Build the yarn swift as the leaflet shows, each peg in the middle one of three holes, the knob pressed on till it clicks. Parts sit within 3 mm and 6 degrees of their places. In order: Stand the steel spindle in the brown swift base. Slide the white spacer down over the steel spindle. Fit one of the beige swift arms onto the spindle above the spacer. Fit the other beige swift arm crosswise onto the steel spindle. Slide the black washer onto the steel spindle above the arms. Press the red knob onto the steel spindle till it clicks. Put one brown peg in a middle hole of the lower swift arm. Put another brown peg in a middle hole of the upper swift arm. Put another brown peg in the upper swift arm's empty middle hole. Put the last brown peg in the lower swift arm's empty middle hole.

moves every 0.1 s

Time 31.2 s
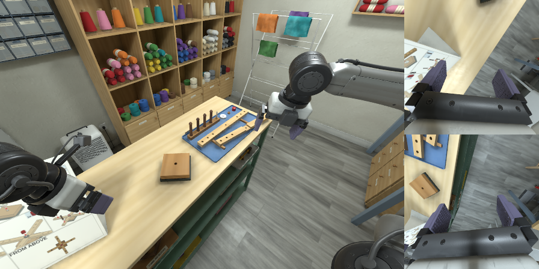C542 R554580344493599512596510475094e632544307 L432594299512596526592499461094e401550209

hold
B500498502
B500492506
B500484511
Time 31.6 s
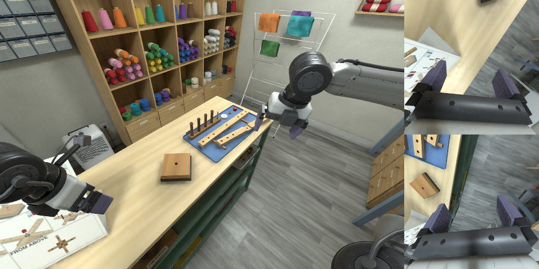C543 R552581346493599512597510477094e631545310 L431595299511596526593499463094e401551210

B500476517
B500468523
B499460528
B497454533
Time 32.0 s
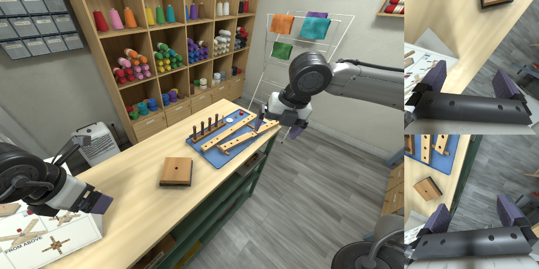C543 R559583340493599512596510475094e637547304 L437597295512596526592499461094e406553206

B496448537
B495443540
B492439543
B489436545
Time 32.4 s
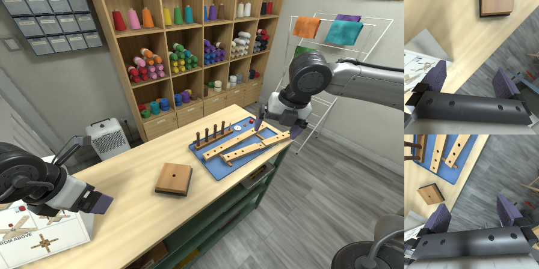C543 R558580344493599512597509477094e636544306 L438594297511596526593499463094e405550207

B487434547
B485433548
B482433549
B479434548
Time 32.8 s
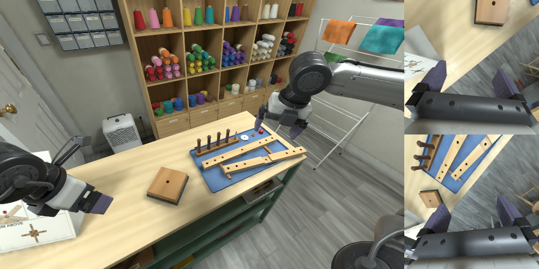C542 R555581343493599512597509477094e633545305 L435594297511596526593499463094e401550207

B478437546
B477441544
B476446543
B476451539
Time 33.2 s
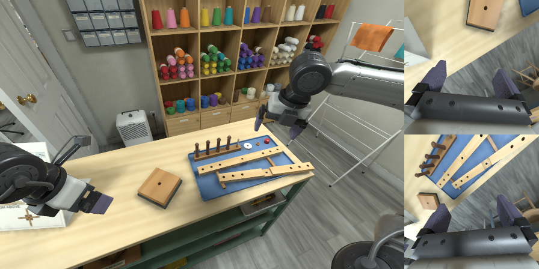C543 R551582347493599512597509479094e629547312 L431596297511596526594499465094e401552207

B477456535
B479462531
B482469526
B485476521
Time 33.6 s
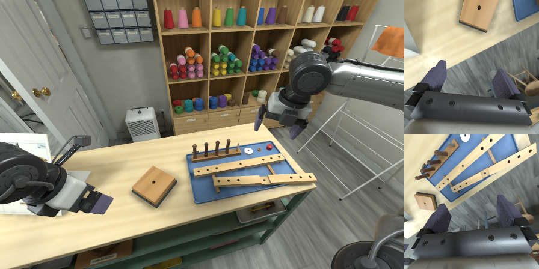C542 R553579341493599512597509476094e630543304 L432593294512596526593499462094e400549205

B488483516
B493489510
hold
hold
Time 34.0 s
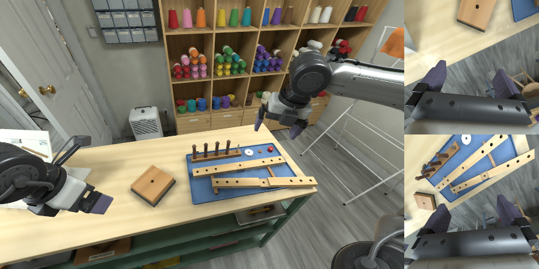C542 R554580341493599512596510475094e632545305 L432594296512596526592499461094e401550207

hold
hold
hold
hold
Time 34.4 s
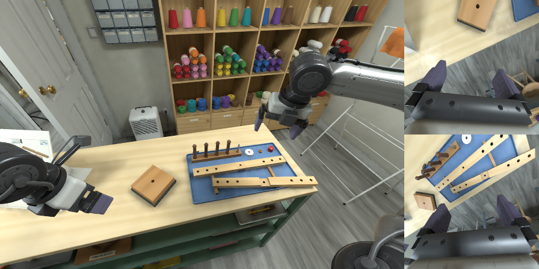C542 R554580341493599512596510475094e632545305 L432594296512596526592499461094e401550207

hold
R496513508501497499460 L486500494500497500500
R492526517503493499460 L472500488500494500500
R488538521505489498460 L459500482500491500500
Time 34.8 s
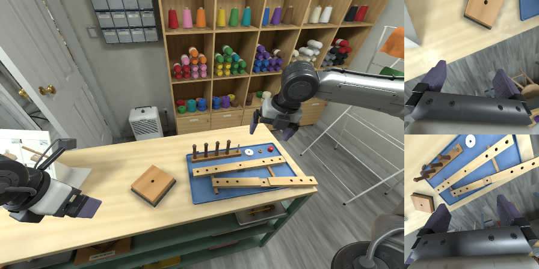C542 R551588346494599514598509482094e631547308 L424594293510596526594499467094e399551203

R488545523507487497500 L453500477500489500500
R488548522508485497460 L452500473500489500500
R489548520508484497460 L453500471500489500500
R490550518508484497460 L453500469500488500500e491500465
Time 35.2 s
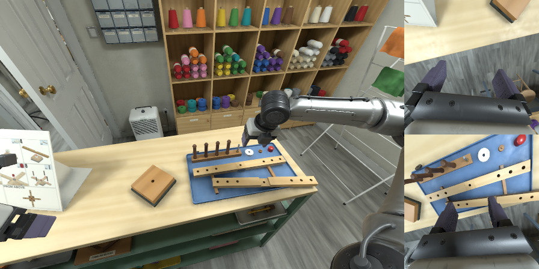C542 R547609355494597524600505506058e627556316 L403594281506596528599499484094e393553189

R490550518508484498465 L454500468500488500500
R491545520507486498500 L457500466500489500500
R492539521506490498500 L459501464499489500500
R494527518503494499500 L461500463499489501500
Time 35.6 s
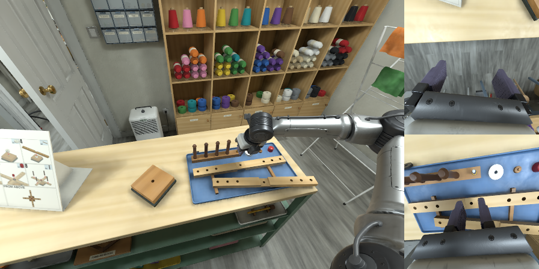C542 R543628364492595531597500525028e622567322 L384594266501596528600499501094e390554173

R496515512 L465499464500489501500
R498506507501500500500 L474500472500492500500
R500503504 L483500481500495500500
L492500491e501497492
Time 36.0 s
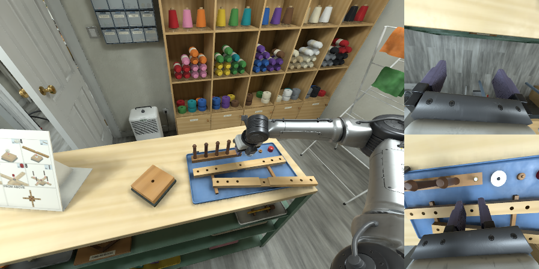C542 R542631367492595532597500525028e621572324 L373594254498596528599499512094e389556162

R500500500 L498500497500499500500
L500500500
hold
hold
R504505509
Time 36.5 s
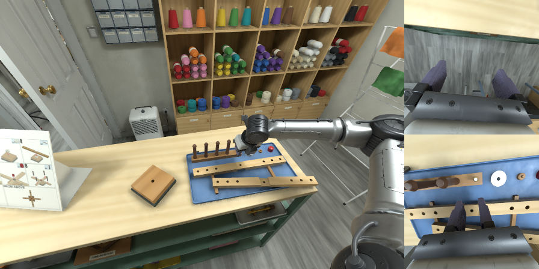C542 R542631367492595532597500525028e621572324 L373594254497596528599499513094e390555161

R508510517
R506513519
R501514518
R497514515
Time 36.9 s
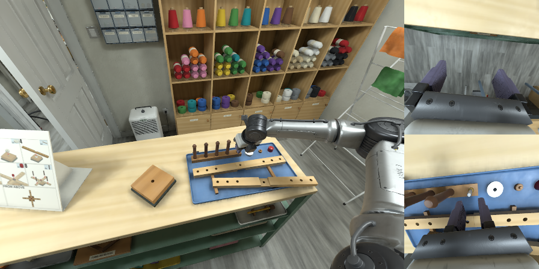C542 R544635373492595531597500525028e620575325 L373594254497596528599499512094e390555161

R497512513
R498508508
R499504504
hold
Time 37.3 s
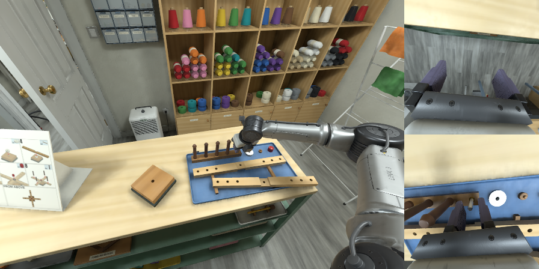C542 R543640378492595531597500525028e618580326 L373594254497596528599499512094e390555161

hold
hold
R500500500500500500472
hold
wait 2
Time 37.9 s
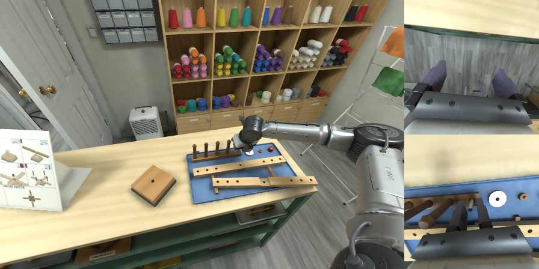C542 R543640378492595531597500525018e618580326 L373594254497596528599499512094e390555161

hold
hold
hold
hold
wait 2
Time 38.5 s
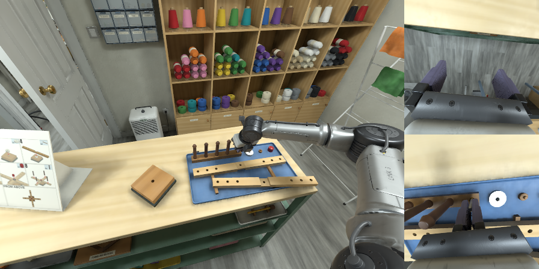C542 R543640378492595532597500525007e618580326 L373594254497596528599499512094e390555161

R500486500
R499472499500499500500
R496459497500498500500
R492453493500497500500
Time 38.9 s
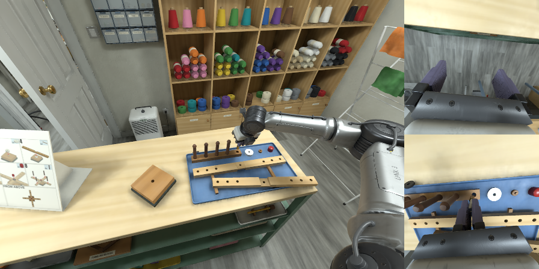C542 R542629378491594532596500527007e619577326 L373594254497596528599499512094e390555161

R485453484500495500500
R477460476500494500500
R470469470500494500500
R465478466500493500500
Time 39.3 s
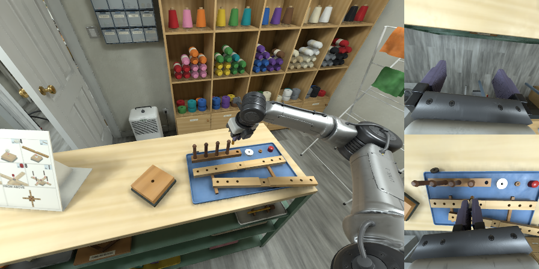C542 R531610366488594531593500536007e615581328 L373594254497596528599499512094e390555161

R460485465500493500500
R457491465500493500500
R455498468499492500500e455524517
R453502471499492500500e456510516
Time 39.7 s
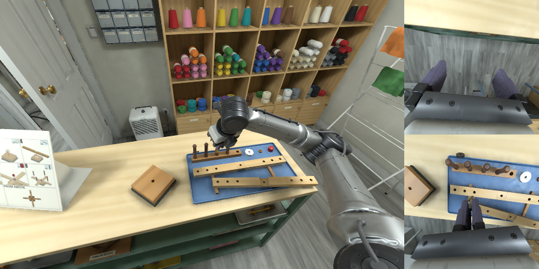C542 R512607351485594529589500546007e597595336 L373594254497596528599499512094e390555161

R452504474500492500500e456500515
R450507477500492500500e454501513
R449510481500492500500e453503510
R448511484500492501500e454502507
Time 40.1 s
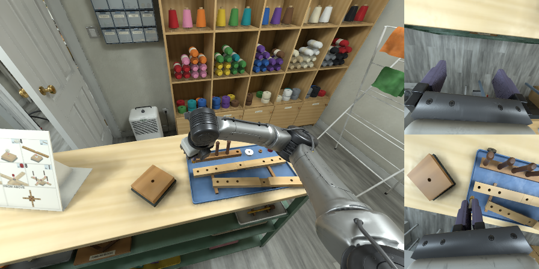C542 R490610342482595527582499557007e576595342 L373594254497596528599499512094e390555161

R448512487500492501500
R448514490500493500500
R448517492500493500500
R449517494500494501500
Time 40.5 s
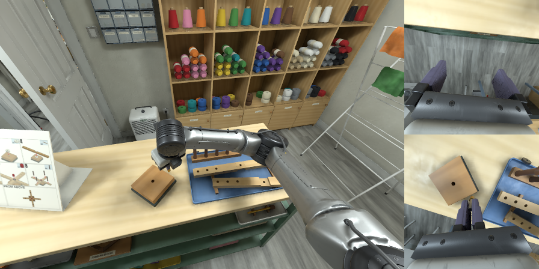C542 R469616338479595525576499565007e555599342 L373594254497596528599499512094e390555161

R453518496500495501500
R459519497500495500500
R474518498
R488516500500499501500
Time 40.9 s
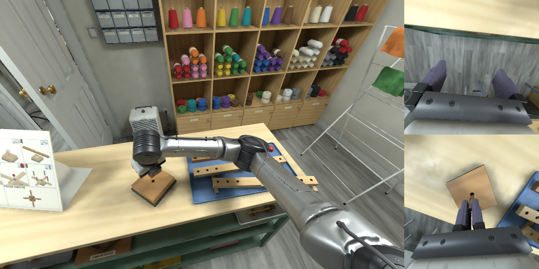C542 R452625336478595524572499570007e540602339 L373594254497596528599499512094e390555161

R498512501
R501508500
R500504500
R500502500
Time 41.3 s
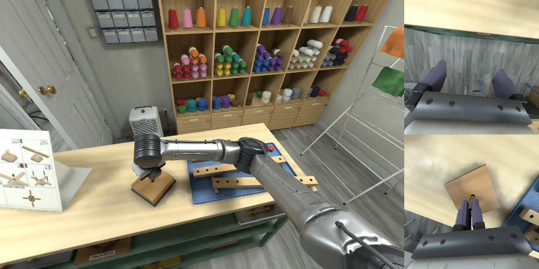C542 R451628336477594524572500570007e540604338 L373594254497596528599499512094e390555161

hold
hold
R500500501
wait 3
R500501500
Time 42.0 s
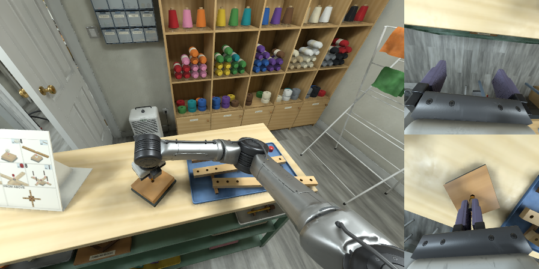C542 R451628336477594523572500570007e540604338 L373594254497596528599499512094e390555161

R500503500
R500505500
R500506500
R500506500
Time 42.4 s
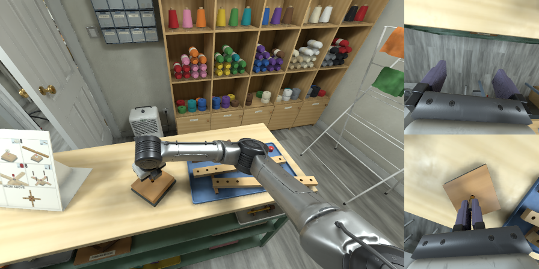C542 R451630336477594523572500570007e540605338 L373594254497596528599499512094e390555161

R500505500
R500505500
R500505500
R500506500
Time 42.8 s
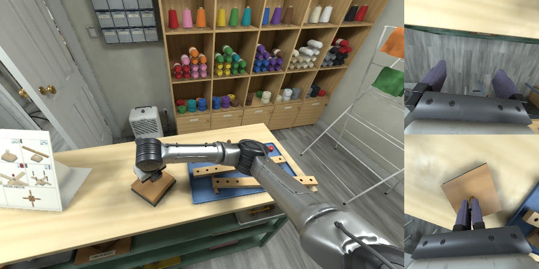C542 R451632336477595523572500570007e541606337 L373594254497596528599499512094e390555161

R500505500
R500505500
R500505500
R500505500
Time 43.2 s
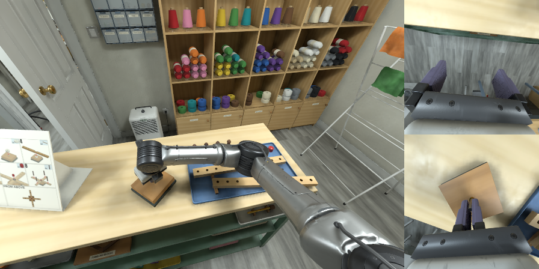C542 R451635336477594524572500570007e541607337 L373594254497596528599499512094e390555161

R500505500
R500505500
R500504500
R500503500
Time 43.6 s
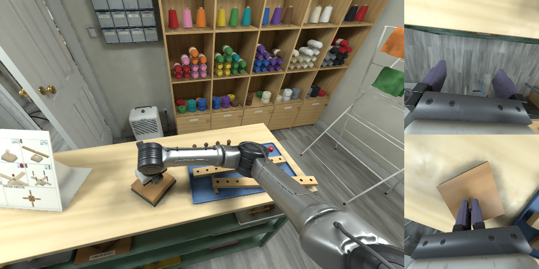C542 R451637336477594523572500570007e541608337 L373594254497596528599499512094e390555161

hold
hold
R500500500500500500514
hold
hold
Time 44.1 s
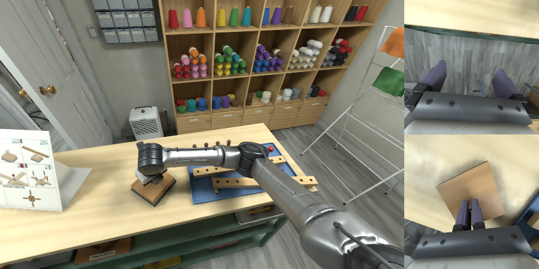C542 R451637336477594523572500570011e541608337 L373594254497596528599499512094e390555161

hold
hold
hold
hold
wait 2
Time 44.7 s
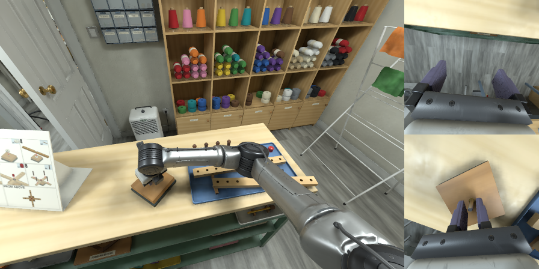C542 R451637336477594523572500570021e541608337 L373594254497596528599499512094e390555161

R503489497500500500526
R507477495
R517473499500502500500
R529474503500504500500
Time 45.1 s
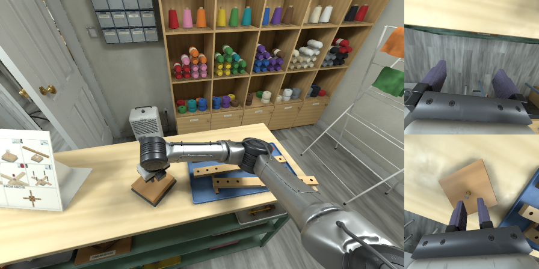C542 R457628336477594524573500568028e544605338 L373594254497596528599499512094e390555161

R539478508500505500500
R546484512500506499500
R549489515499506499500
R549492517499507500500
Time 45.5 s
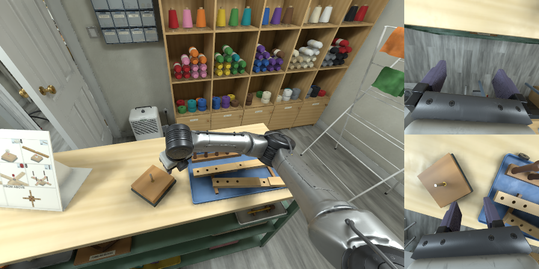C542 R477621341480595526579500561047e561601342 L373594254497596528599499512094e390555161

R549495518500508500500
R549497518500508499500
R549499519499508499500
R548501520499508500500
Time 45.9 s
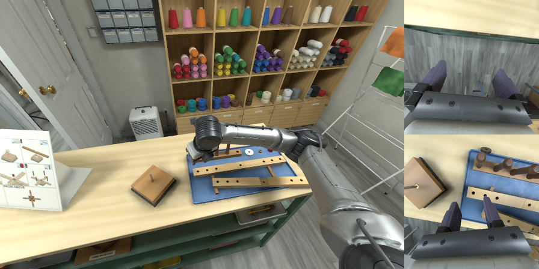C542 R499620349483595527586500551047e583596340 L373594254497596528599499512094e390555161

R548502520500508500500
R548503520500508500500
R547505520500508500500
R548506521500508499500
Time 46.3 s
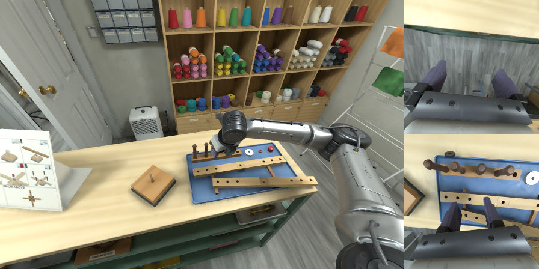C542 R520622358487595529592500540047e604587334 L373594254498596528599499512094e390555161

R547508521499508499500
R547510522500508500500
R546512522500507500500
R545513522500507500500
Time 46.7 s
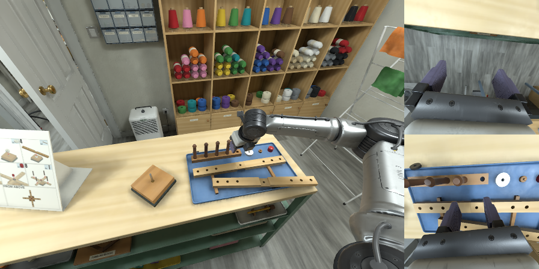C542 R540626368490595530596500529047e619575325 L373594254498596528599499512094e390555161

R543517523500507500500
R540521523500506500500
R532524521500505500500
R522526517500504499500
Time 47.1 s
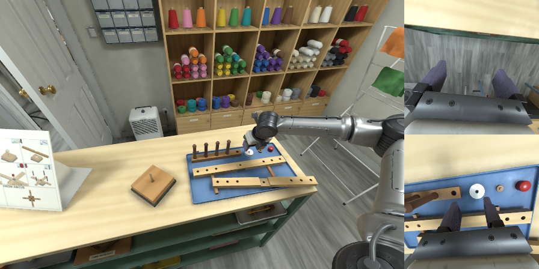C542 R556636377493595530598500521047e625569320 L373594254498596528599499512094e390555161

R510521511
R502514506
R500507503
R499504501
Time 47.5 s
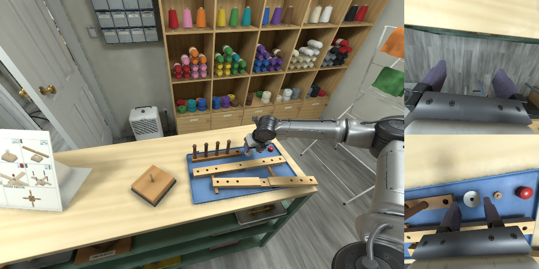C542 R558642380494595531598500520047e624571321 L373594254497596528599499512094e390555161

hold
hold
hold
R500509503
R499517506
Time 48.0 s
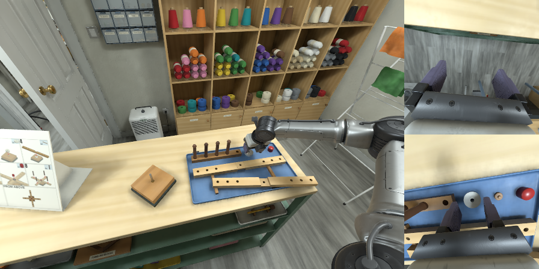C542 R558643380494595531598500520047e623572322 L373594254497596528599499512094e390555161

R499518506
R499514504
R499509503
R500504502
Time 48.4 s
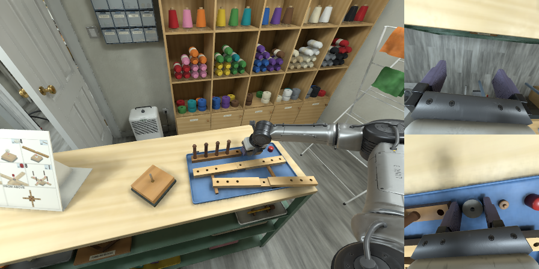C542 R557650382494595531598500520047e621575323 L373594254497596528599499512094e390555161

hold
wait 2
R500500500500500500460
R500500500500500500460
R500500500500500500460
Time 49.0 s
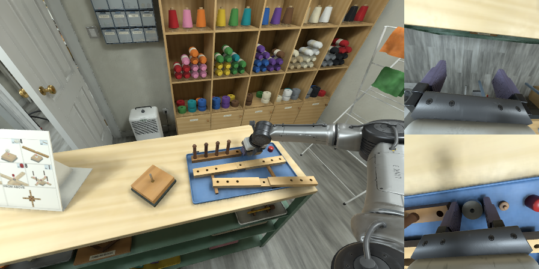C542 R557650382494595531598500520043e621575323 L373594254497596528599499512094e390555161

R500500500500500500460
R500500500500500500490
R500500500500500500490
R500500500500500500490
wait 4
R500489499
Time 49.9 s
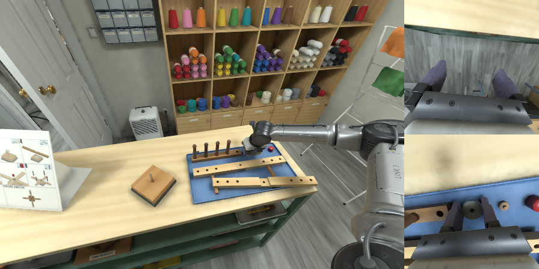C542 R557650382494595531598500520039e621575323 L373594254497596528599499512094e390555161

R498479498
R489476492500498500500
R479478483500497500500
R470480474500496500500
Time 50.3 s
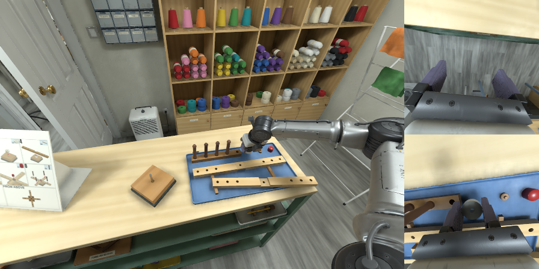C542 R553640378493595531597500522039e622573323 L373594254497596528599499512094e390555161

R464482469500494500500
R461485468499493500500
R460487469499493500500
R458488470500493501500
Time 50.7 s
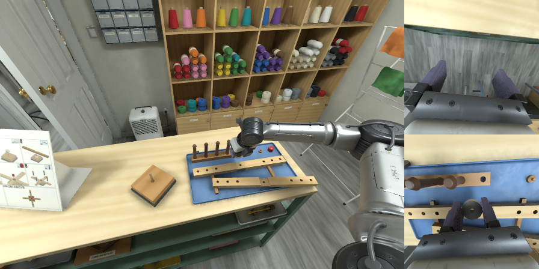C542 R536633365491595530595500532039e617578326 L373594254497596528599499512094e390555161

R457489471500493501500
R455489473500492500500e467522518
R454490476500492500500e463523518
R453491478500491500500e458524517
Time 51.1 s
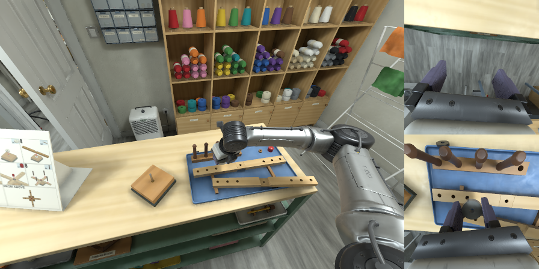C542 R519629354487595529591500541039e604589334 L373594254497596528599499512094e390555161

R452492479499491500500e453522516
R451492482500492500500
R450493485500492500500
R449494487500492500500
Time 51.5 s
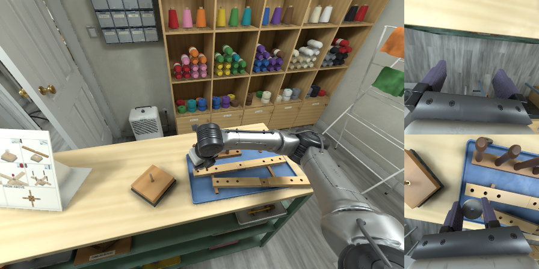C542 R498625345484595527585500553039e582597340 L373594254497596528599499512094e390555161

R449494489500492500500
R448495490500492500500
R448495492500493501500
R448496494500494501500
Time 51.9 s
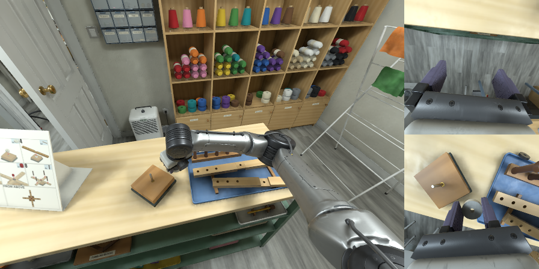C542 R472622341481595524577500563039e558601341 L373594254497596528599499512094e390555161

R449498495500494500500
R454501496500495500500
R462504497501496501500
R478509498
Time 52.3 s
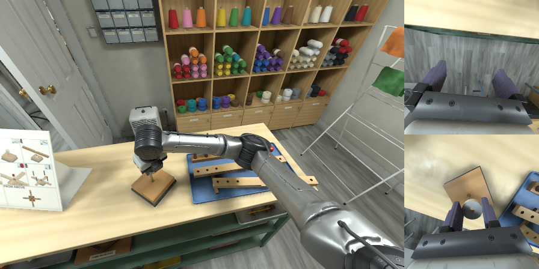C542 R451623339479595522572500569039e539601339 L373594254497596528599499512094e390555161

R492512500
R500511501
R501506500
R500503500
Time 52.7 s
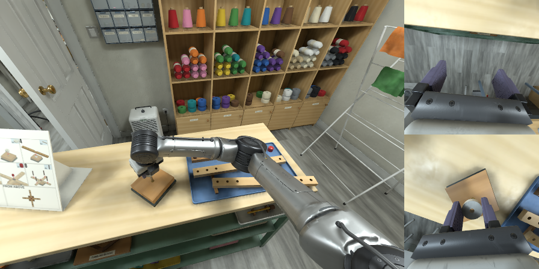C542 R449627338478595523572500569039e538603338 L373594254497596528599499512094e390555161

R500502500
hold
hold
hold
R500501500
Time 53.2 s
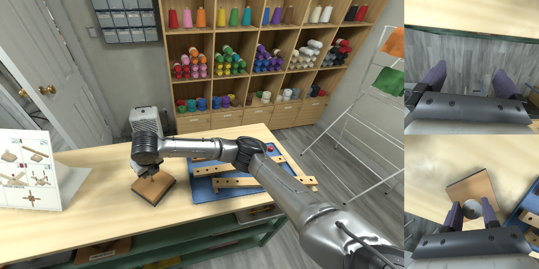C542 R449627338478595523572500569039e538603338 L373594254497596528599499512094e390555161

R500503499
R500505499
R500506499
R500506500
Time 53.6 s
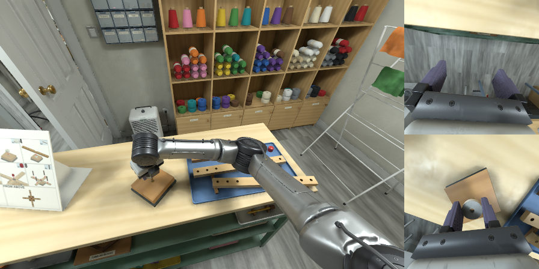C542 R449629338478595523572500569039e538604338 L373594254497596528599499512094e390555161

R500505500
R500505500
R500505500
R500505500
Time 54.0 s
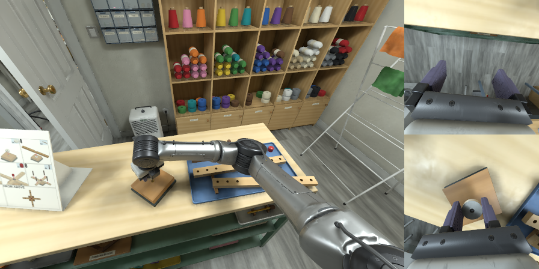C542 R449631338478595523572500569039e539605337 L373594254497596528599499512094e390555161

R500505500
R500506500
R500506500
R500505500
